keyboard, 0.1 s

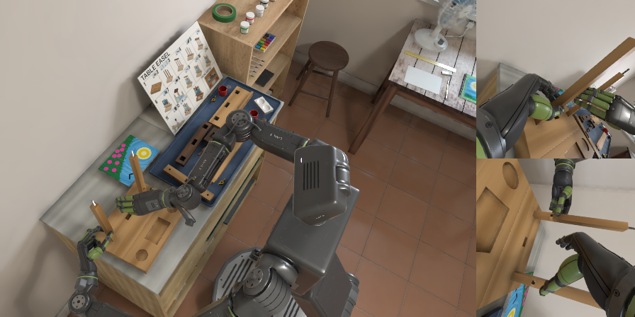R -235 1128 537, -53 59 61, -78 -4 -63, 96, tips 15 -12 123, 21 106 124, 4 106 125, -13 107 122, -28 104 102. L -321 1150 423, 56 8 82, 82 10 -57, 14, tips 17 -33 126, 21 -63 124, 4 -61 123, -10 -40 66, -21 -39 60. Base. Camera 1276, 8 84 54, 100 -10 0

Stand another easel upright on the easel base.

L> r1 x14 thumb 0 9 4 index 0 -4 2 middle 0 -4 2
